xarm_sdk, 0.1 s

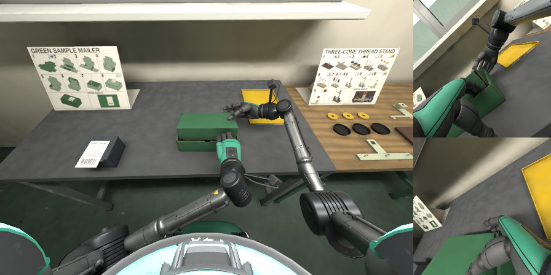R 576 -93 882, -16 94 -30, 92 4 -38, 96, tips 17 -9 122, 21 106 124, 4 106 125, -12 107 121, -28 104 102. L 393 -87 854, 41 0 -91, -91 6 -41, 96, tips 15 12 123, 21 -104 125, 4 -106 125, -12 -107 121, -28 -105 102. Base. Head 0 47. Camera 124 0 1307, 60 0 -80, 0 -100 0
right.set_servo_cartesian([576.2, -93.2, 881.9, -127.9, -60.8, 44.1])
right.set_gripper_position(850)
right.move_thumb(16.7, -9.4, 122.4)
right.move_index(21.4, 106.1, 123.9)
right.move_middle(3.7, 106.1, 125.2)
right.move_ring(-12.3, 106.9, 121.5)
right.move_little(-27.6, 104.2, 102.1)
left.set_servo_cartesian([392.9, -87.1, 854.1, -155.8, 1.5, -92.9])
left.set_gripper_position(850)
left.move_thumb(15.2, 12.3, 123.0)
left.move_index(20.8, -104.1, 124.8)
left.move_middle(3.6, -106.3, 125.4)
left.move_ring(-12.3, -107.4, 121.3)
left.move_little(-28.3, -104.7, 101.9)
base.move(0.0, 0.0, 0.0)
head.move(0.0, 46.9)

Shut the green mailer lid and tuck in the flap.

right.set_servo_cartesian([576.4, -93.3, 879.1, -130.3, -62.6, 46.7])
right.move_thumb(14.5, -7.4, 122.4)
right.move_index(21.4, 106.3, 123.8)
right.move_middle(3.7, 106.2, 125.2)
right.move_ring(-12.2, 106.9, 121.2)
right.move_little(-27.7, 101.3, 104.1)
left.set_servo_cartesian([386.8, -87.2, 857.3, -155.9, 1.5, -93.0])
left.move_thumb(15.4, 12.7, 123.3)
left.move_index(20.9, -105.3, 124.5)
left.move_middle(4.1, -108.4, 124.7)
left.move_ring(-12.4, -108.5, 121.1)
left.move_little(-27.9, -104.7, 102.3)
head.move(0.0, 46.8)
